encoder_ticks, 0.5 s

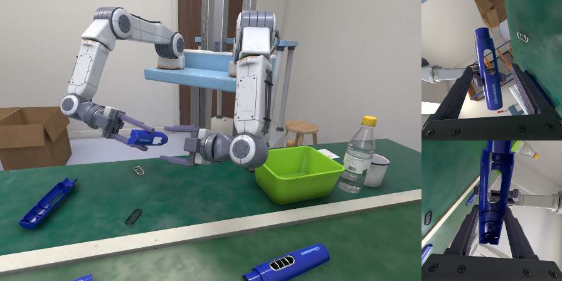R joints -7 73 76 83 80 -82, 752 109 140, -12 97 -20, -42 14 90, 41. L joints 24 75 73 59 95 -88, 723 156 127, -9 -97 -20, 44 14 -89, 68. Torso joints 708. Camera 1181 545 389, -80 -45 -39, -50 86 4
1973,2875,2918,2998,2960,1113,41,2322,2905,2880,2717,3124,1045,68,708

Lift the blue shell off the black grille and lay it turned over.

1935,2839,2732,2597,2788,1330,31,2215,2877,2688,2484,2966,1101,68,708
